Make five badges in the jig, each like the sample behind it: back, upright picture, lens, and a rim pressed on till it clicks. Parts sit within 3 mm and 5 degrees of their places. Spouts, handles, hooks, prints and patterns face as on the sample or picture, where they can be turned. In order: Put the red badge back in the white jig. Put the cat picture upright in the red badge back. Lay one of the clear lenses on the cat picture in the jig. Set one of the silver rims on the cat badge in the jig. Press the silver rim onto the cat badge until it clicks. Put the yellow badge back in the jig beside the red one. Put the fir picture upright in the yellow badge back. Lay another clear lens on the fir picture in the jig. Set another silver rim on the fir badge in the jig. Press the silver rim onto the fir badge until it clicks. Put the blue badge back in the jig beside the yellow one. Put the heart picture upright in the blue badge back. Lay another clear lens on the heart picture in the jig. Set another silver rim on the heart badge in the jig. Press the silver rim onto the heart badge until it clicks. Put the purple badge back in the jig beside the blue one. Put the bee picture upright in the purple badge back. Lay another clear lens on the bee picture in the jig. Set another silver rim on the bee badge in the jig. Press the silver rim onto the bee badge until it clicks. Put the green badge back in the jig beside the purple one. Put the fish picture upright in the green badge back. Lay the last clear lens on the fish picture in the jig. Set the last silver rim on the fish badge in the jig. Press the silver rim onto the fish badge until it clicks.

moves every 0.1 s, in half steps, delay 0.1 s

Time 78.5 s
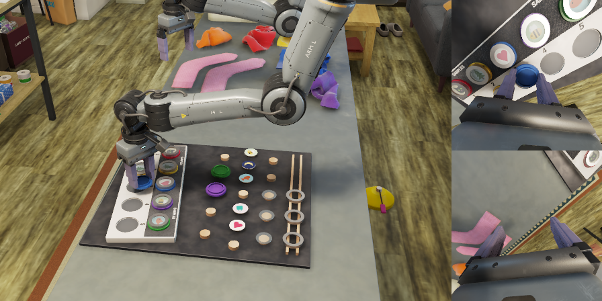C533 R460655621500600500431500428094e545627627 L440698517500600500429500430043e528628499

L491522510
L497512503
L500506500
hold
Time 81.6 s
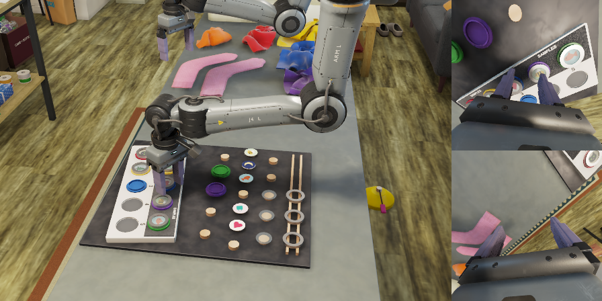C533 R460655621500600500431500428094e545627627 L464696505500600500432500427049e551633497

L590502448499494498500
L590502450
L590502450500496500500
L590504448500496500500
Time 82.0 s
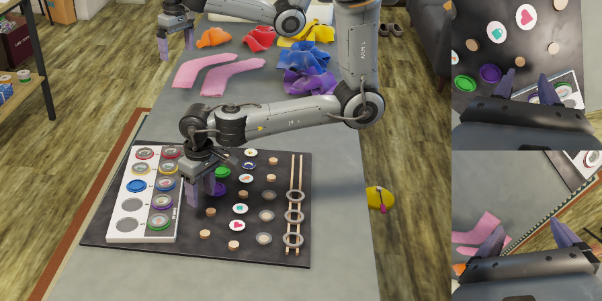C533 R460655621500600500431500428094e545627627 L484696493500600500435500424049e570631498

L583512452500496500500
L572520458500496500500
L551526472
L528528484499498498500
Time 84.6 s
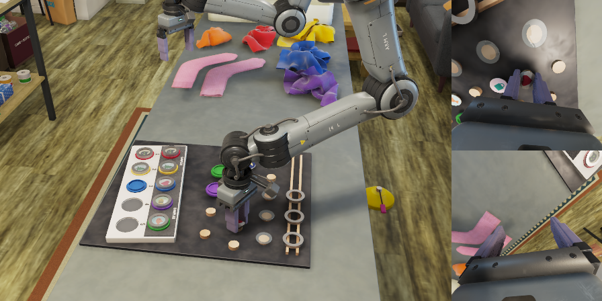C533 R460655621500600500431500428094e545627627 L504707482500600500438500422029e587626500

hold
hold
hold
hold
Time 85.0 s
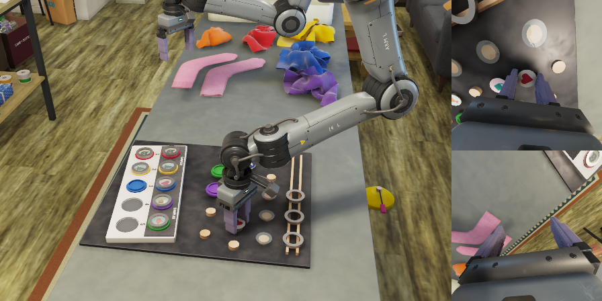C533 R460655621500600500431500428094e545627627 L504707482500600500438500422038e587626500

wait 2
L500488500500502500500
L496474501500506500500
L481462511500516500500
L459458523500526500500
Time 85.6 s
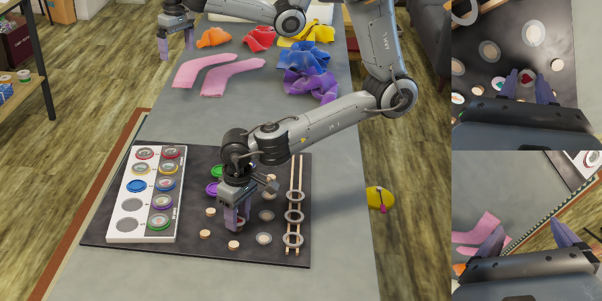C533 R460655621500600500431500428094e545627627 L503704482500600500436500423038e587626501

L434464536500530500500
L416476546500532500500
L410488550500532500500
L408496553500530500500
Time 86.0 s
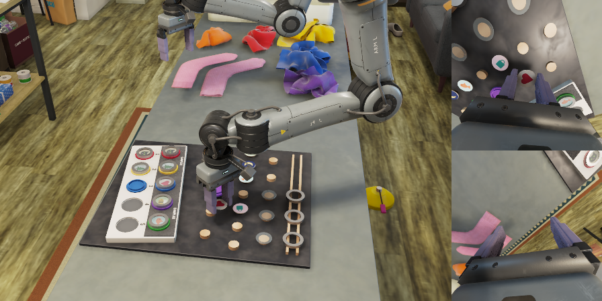C533 R460655621500600500431500428094e545627627 L490697490500600500421500439038e577630500

L408500553500530500500
L408500553501530502500
L408498553501530502500
L408500553500532500500
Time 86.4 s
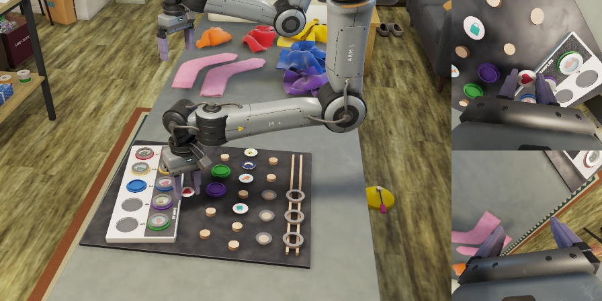C533 R460655621500600500431500428094e545627627 L470696501500600500409500459038e558633497

L406500552500530500500
L408502553502530499500
L415510549502532499500
L426516543501530502500
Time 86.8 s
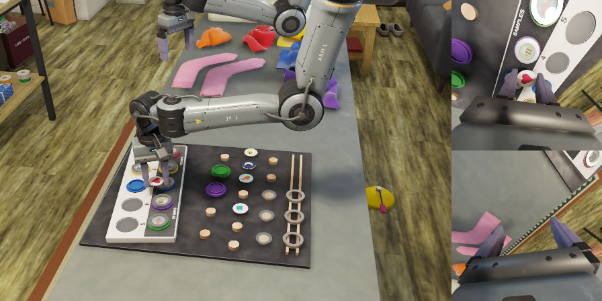C533 R460655621500600500431500428094e545627627 L450696513501600500402501482038e535630497

L447522531501524502500
L470526517501516502500
L488522508500508500500
L498516501
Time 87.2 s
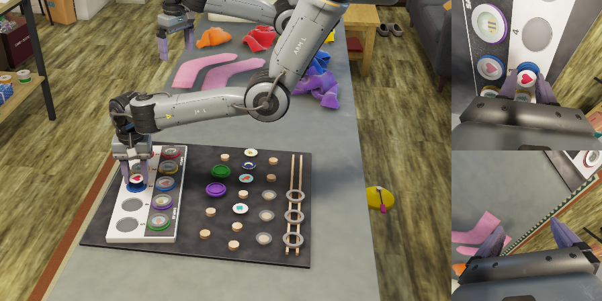C533 R459655621500600500431500428094e545627627 L437701520500600500400500500038e520625497

hold
hold
hold
L500500500501500502509
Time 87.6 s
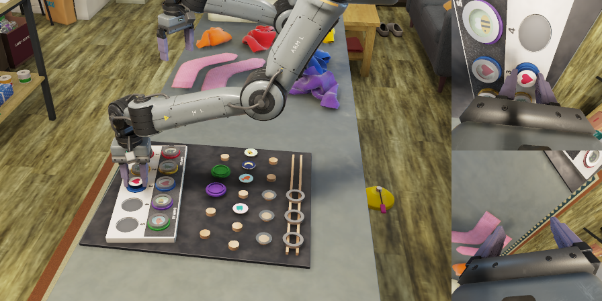C533 R460655621500600500431500428094e545627627 L437703520500600500400500501038e518624496

hold
hold
hold
hold
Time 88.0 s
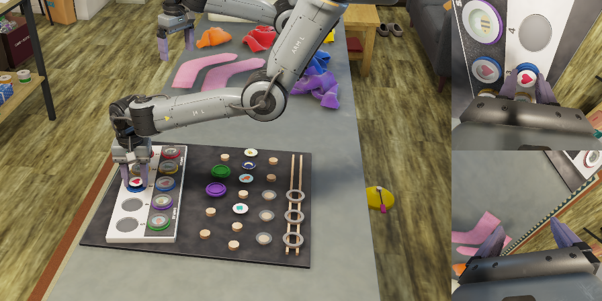C533 R460655621500600500431500428094e545627627 L437703520500600500400500501042e519625496

hold
hold
hold
L503488501500498500500
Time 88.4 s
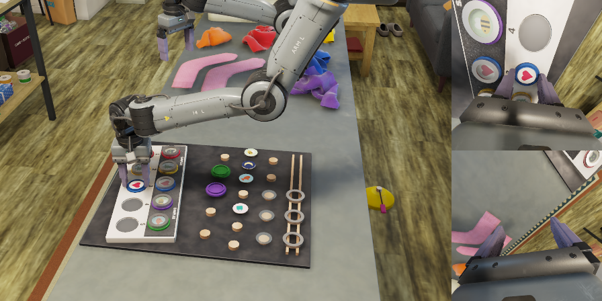C533 R460655621500600500431500428094e545627627 L437703520500600500400500501047e519625496

L509478501500494500503
L529474498500488500500
L555474494499480498500
L581482491499476498500
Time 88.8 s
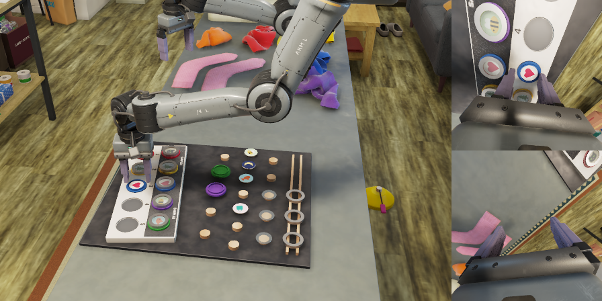C533 R459654621500600500431500428094e545627627 L440699520499600500400499497047e524627497

L598490489500476500500
L605496491500476500500
L604500489500476500500
L604500489500476500500
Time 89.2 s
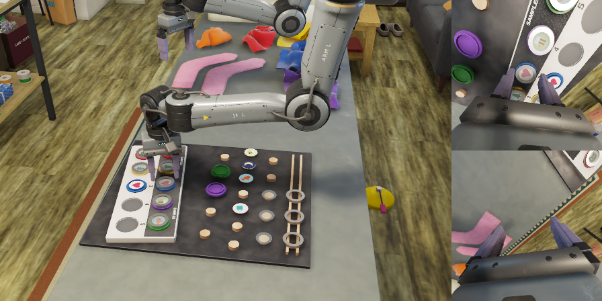C533 R460655621500600500431500428094e545627627 L460696518500600500402500479050e545632497

L606500489501476497500
L605502491501478497500
L603502492500478500500
L602500490500476500500
